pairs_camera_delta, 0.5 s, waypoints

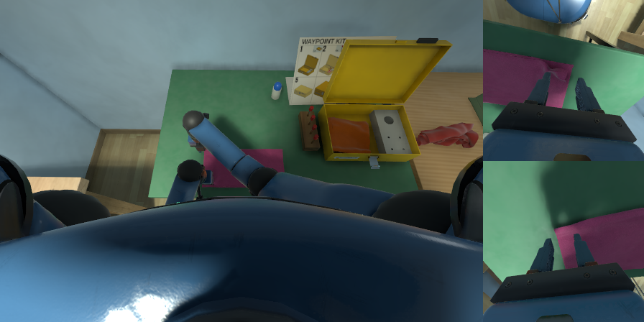R -161 -53 854, 0 36 93, 100 0 -1, 40. L -157 83 801, -1 23 97, -100 -1 0, 50. Base. Head 0 69. Camera 834, 0 -36 -93

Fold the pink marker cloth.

R: position x=-7 y=+14 z=+30 rotation rx=+0.1 ry=-0.2 rz=+0.3 | L: position x=+0 y=+10 z=+31 rotation rx=+0.0 ry=+0.5 rz=-0.1 | base forward=+0 left=+0 turn_left=+0.0
